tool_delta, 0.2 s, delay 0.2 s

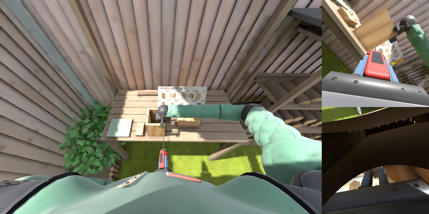R 22 797 458, 1 99 16, -100 1 1, 15. L 17 820 178, 2 0 100, 70 -71 -1, 42. Base. Head 0 52. Camera 1643, 0 79 61, 100 0 0

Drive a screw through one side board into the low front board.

R500500500499500500485 L500500511500500500490 B500500500
